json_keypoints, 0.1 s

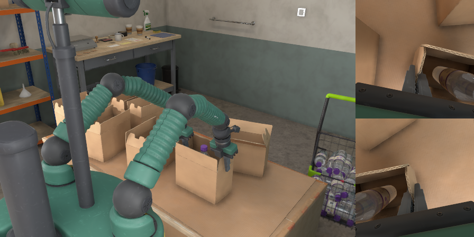R 651 -127 166, 25 0 -97, 0 -100 0, 3. L 650 108 167, 25 0 -97, 0 -100 0, 3. Base. Camera -407 -791 978, 68 61 -42, 66 -75 -1
{"right": {"points": [620.5, -127.3, 282.3, 651.1, -116.0, 166.3, 651.1, -138.8, 166.3]}, "left": {"points": [619.3, 107.7, 282.8, 649.8, 96.2, 166.7, 649.9, 119.0, 166.7]}, "base": [0.0, 0.0, 0.000]}

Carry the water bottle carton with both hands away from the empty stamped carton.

{"right": {"points": [619.8, -130.4, 301.0, 650.5, -118.3, 185.0, 650.5, -142.2, 185.0]}, "left": {"points": [618.4, 104.7, 301.4, 649.0, 92.4, 185.4, 649.0, 116.3, 185.3]}, "base": [0.1, -0.1, 0.000]}
